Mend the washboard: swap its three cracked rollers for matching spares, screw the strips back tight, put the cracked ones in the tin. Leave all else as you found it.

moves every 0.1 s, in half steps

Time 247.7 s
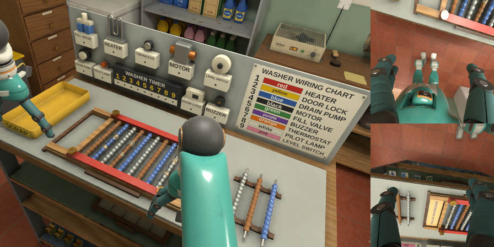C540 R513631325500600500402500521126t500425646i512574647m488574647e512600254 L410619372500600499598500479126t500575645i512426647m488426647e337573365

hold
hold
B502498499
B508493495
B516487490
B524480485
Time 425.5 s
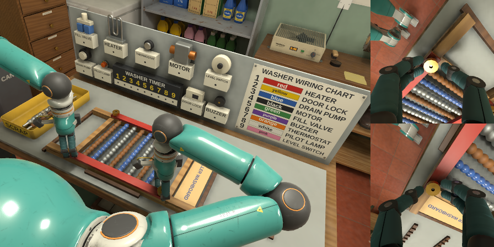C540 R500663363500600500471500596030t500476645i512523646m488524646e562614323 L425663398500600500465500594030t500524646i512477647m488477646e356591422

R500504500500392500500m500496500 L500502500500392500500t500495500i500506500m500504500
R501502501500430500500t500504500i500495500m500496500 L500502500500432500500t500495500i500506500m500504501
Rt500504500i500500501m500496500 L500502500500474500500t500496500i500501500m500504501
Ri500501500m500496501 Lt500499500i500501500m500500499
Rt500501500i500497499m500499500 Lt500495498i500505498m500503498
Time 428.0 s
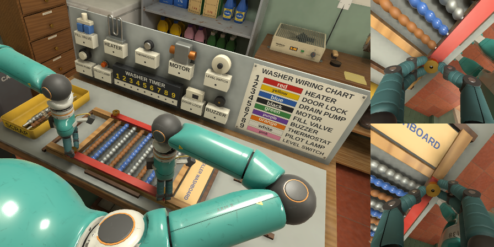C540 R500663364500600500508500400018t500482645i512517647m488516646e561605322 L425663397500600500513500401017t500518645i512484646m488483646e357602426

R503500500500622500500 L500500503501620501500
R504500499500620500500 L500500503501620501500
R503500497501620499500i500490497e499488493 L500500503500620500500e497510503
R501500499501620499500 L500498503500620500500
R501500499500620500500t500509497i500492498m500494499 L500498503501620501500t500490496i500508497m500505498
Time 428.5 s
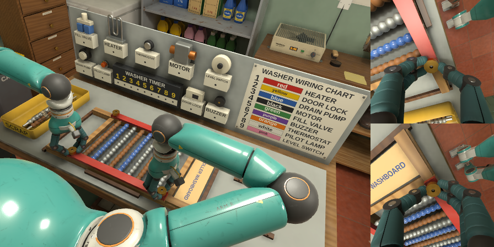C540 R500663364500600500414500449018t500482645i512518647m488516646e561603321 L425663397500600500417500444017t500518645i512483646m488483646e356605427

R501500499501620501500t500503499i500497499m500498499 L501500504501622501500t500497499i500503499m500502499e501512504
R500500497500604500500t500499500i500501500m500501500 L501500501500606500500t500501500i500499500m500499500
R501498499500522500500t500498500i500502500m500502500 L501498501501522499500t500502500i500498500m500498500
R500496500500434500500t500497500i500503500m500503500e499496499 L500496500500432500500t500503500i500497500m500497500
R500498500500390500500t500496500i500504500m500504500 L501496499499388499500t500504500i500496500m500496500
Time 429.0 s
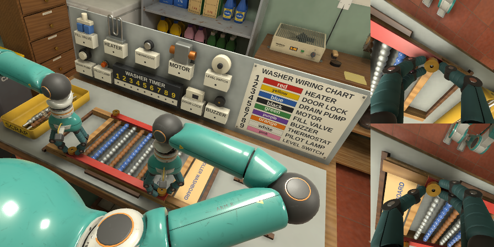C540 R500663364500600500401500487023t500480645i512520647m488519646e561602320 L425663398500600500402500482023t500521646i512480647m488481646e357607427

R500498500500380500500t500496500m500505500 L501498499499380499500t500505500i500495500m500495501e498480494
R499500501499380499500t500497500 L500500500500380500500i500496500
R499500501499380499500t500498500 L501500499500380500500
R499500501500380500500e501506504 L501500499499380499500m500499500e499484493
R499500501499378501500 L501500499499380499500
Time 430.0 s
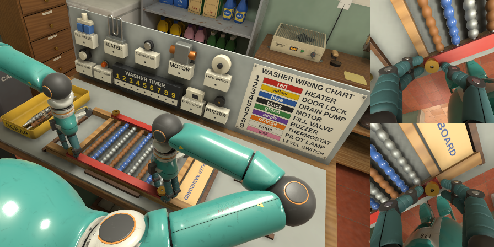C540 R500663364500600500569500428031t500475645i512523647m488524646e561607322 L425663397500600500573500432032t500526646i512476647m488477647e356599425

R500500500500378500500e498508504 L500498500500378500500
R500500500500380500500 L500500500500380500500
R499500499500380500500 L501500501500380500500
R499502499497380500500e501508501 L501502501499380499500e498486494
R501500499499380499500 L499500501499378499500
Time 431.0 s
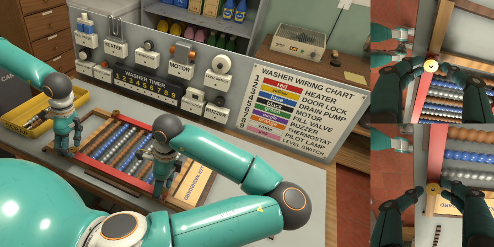C540 R500663363499600500516500599031t500475645i512523647m488524646e562612323 L425663398500600500511500599032t500526646i512476647m488477647e356592423

R503500500501380499500t500504500i500495499m500496500 L499500501499380499500t500495500i500505500m500504500e498484491
R501504499499380499500t500505500i500494499 L500502500499378499500t500494500m500505500
R501504501499386499500i500494500m500495500 L500502500500386500500t500494500i500505500m500505500
R501502501500428500500t500505500i500495500m500495500 L499502499500428500500t500494500i500506500m500505500
R500500500500472500500t500504500i500501500m500496500 L500502500500474500500t500498499i500502499m500501499
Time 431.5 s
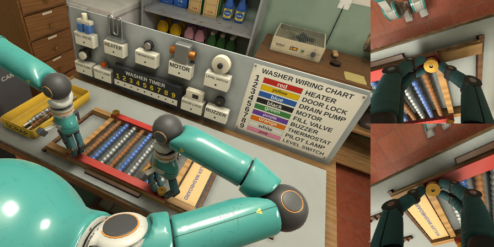C540 R500663364500600500428500569022t500480645i512519647m488519646e562616324 L425663398500600500424500565021t500519646i512481647m488482647e356589421

Rt500501500i500498499m500501500 L500500500t500494497i500504498m500504498
Rt500504498i500494498m500497499 L500500500500500500500t500491496i500506497m500506497
Rt500506497i500492497m500496498 Lm500506498
R500500500500508500500t500508497i500491498m500493498 L500500500500508500500t500491497i500507498
R500500500500546500500t500509496i500491497e500488497 L501498501500544500500t500490497i500508498m500507499e500500500
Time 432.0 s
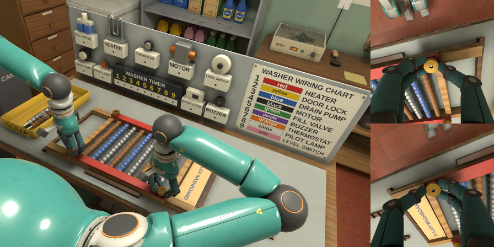C540 R500663363500600500428500569019t500482645i512518646m488517646e562616324 L425663398500600500424500565018t500518645i512482646m488483646e356589421

R500500500500586500500t500510496i500491497m500493498 L501498501500582500500
R500500500500604500500 L501500501500602500500m500507498
R500500500500608500500i500491497 L501500501501608501500t500490496e500510506
R500500500500608500500 L501500499501608501500
R500498500500608500500t500512496i500490497m500493498e500482494 L501500499501608501500
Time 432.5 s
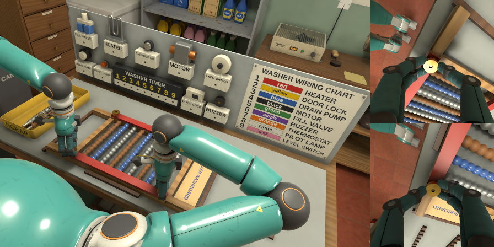C540 R500663363500600500499500600018t500482645i512517646m488517646e562613323 L425663398500600500492500600018t500517645i512482646m488483646e356592422

R500498500501610499500t500513495i500489496m500491497 L500500500500606500500
R500500500501610499500t500515494i500487496m500490497 L500500500500606500500e500510503
R499500501501608501500m500491497 L500500500501608501500
R501498501501608501500i500488496 L500498500501608501500t500489495i500509497m500508497
R501500501500610500500t500513495i500490496m500493497 L500500500500608500500t500487495i500510497m500509497e500508503
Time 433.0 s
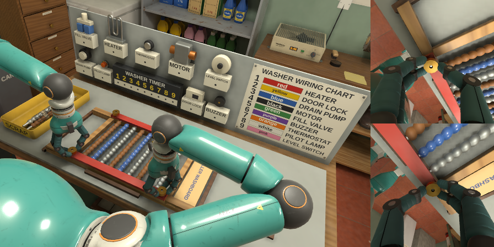C540 R500663363499600500588500547017t500482645i512517647m488516646e562610323 L426663398500600500584500554017t500517645i512482646m488483646e356595424

R501500501500610500500t500511496i500491497m500495498 L500500500500608500500t500486494i500511496m500510496
R501500501500608500500t500513495i500490497m500493498e497486497 L500500500503608500500
R501500501500608500500t500515494i500489496m500492497 L499500501503606500500
R501498501500610500500m500491497 L499498501500606500500e497512503
R501500501500610500500i500488496 L499498501500608500500
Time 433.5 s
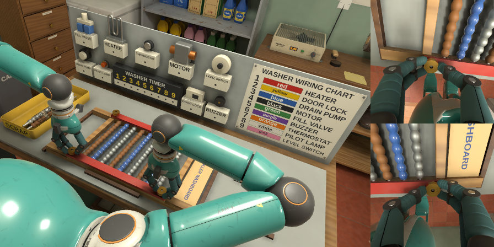C540 R500663364499600500587500451017t500482645i512517647m488516646e562608322 L426663397500600500591500459017t500517645i512483646m488484646e357598425

R501500501501608499500 L499498501501608501500e500508503
R503500500501608499500 L499498501501608501500
R503500500500608500500e497488497 L500498503501606501500
R503500500500608500500 L500498503500606500500
R503500500500610500500 L500500503501608499500e497506500
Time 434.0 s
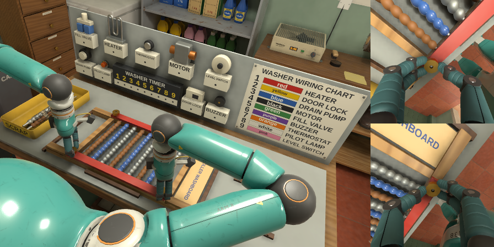C540 R500663364500600500507500400017t500482645i512516647m488516646e561606322 L425664397500600500517500401017t500518645i512483646m488484646e357601426

R503500500500610500500 L500498503501608499500
R503500500500608500500e497488497 L500498503501606501500
R503500500500606500500 L500498503501604501500
R501500499500594500500 L500498503500594500500
R501500499500580500500 L500498503500580500500e500506500
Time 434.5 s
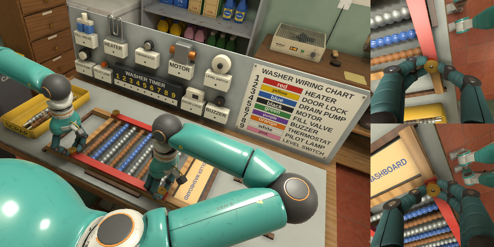C540 R500663364500600500422500437017t500482645i512516647m488516646e561604321 L425664397500600500430500429017t500518645i512483646m488484646e356605427

R501500499500572500500t500513495i500490496m500493497 L501498501500572500500
R501498499501572499500t500511496i500492497m500494498 L501498501501572499500
R501498499501572499500t500513495i500490496m500493497 L501498501501572499500t500487495i500509497m500507498
R501500499500566500500t500514494i500489496m500491497 L501498501501566501500t500486494m500508497e503504503
R501500499501542501500t500515494i500488496m500490497 L501498501501542501500t500485494i500511496m500509497
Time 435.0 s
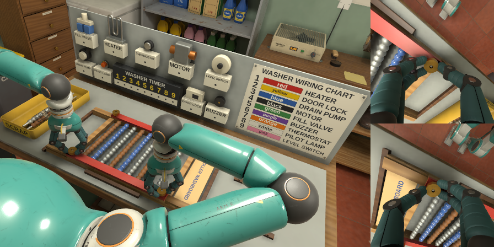C540 R500663364500600500400500491017t500482645i512517647m488517646e561603321 L425664397500600500402500480017t500517645i512483646m488484646e356607427

Rm500489496 L501498501500516500500
R500500500500504500500
hold
hold
R500498500t500511496i500491497m500492497 Lt500489496i500508497m500506498
Rt500504499i500497499m500497499 Lt500496498i500503499m500502499
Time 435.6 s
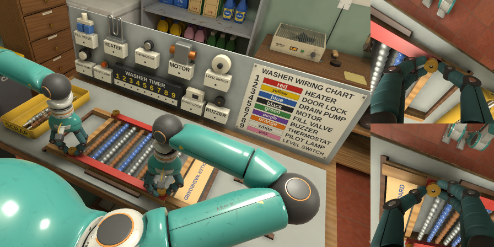C540 R500663364500600500400500504018t500482645i512517647m488517646e561603320 L425664398500600500400500492017t500518645i512483646m488484646e356607427

Rt500499500i500501500m500501500 L501496499t500501500i500499500m500499500
R500494500t500498500i500502500m500502500 L501494499t500502500i500498500m500498500
R500478500t500497500i500503500m500503500 L500480500t500503500i500497500m500497500
R500462500t500496500i500504500m500504500 L500462500t500503500i500496500m500496500
R501452499500496500500t500494500i500507499m500506500 L499452499500496500500t500506500i500494500m500493500
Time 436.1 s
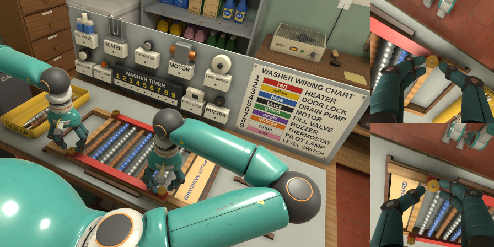C540 R500659364500600500400500504025t500478645i512520647m488521646e561601320 L425659398500600500400500492024t500522645i512479646m488481646e356605427

R501448499500490500500t500495500e495476491 L496448498500490500500i500495500
R504446496500484500500i500504500e495478488 L492446500500484500500m500495500
R508446491499480499500t500498500e500480482 L487444501500480500500t500502500
R515450484499478499500 L479450500500478500500i500499500
R520456477500478500500 L472456501500478500500
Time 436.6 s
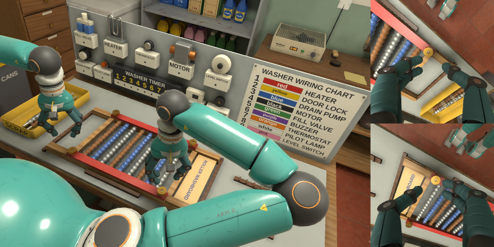C540 R503644361500600500401500487036t500473645i512526647m488526646e560596315 L421644398500600500403501475036t500527645i512474646m488474646e353597424

R526466472499480501500 L462466502499480501500e457480476
R530474468500480500500 L456476502499480501500
R532484466499480499500 L454486503500480500500
R529492469499482499500 L457492503500482500500
R520498480 L473498503
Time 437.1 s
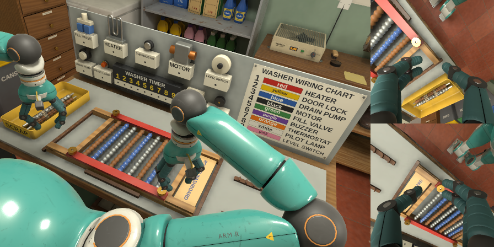C540 R510638353500600500405500470036t500473645i512526647m488526646e561595301 L410639398500600500409500459036t500527645i512474646m488474646e340595417

L490500501
hold
hold
R499500501500500500500
hold
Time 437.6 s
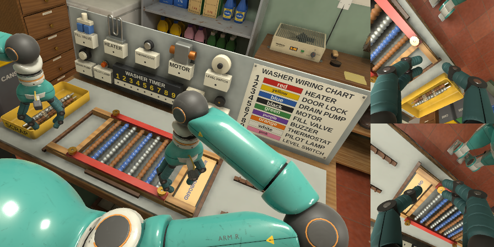C540 R511639353500600500405500470036t500473645i512526647m488526646e561596300 L410639398500600500409500459036t500527645i512474646m488474646e339595416

R500500500
hold
hold
hold
hold
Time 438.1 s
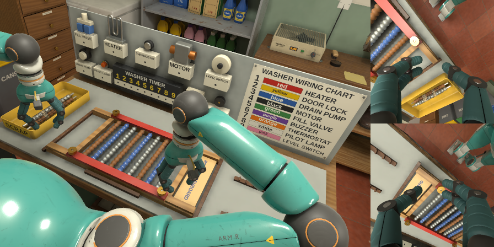C540 R511639353500600500405500470036t500473645i512526647m488526646e561596300 L410639398500600500409500459036t500527645i512474646m488474646e339595416

done
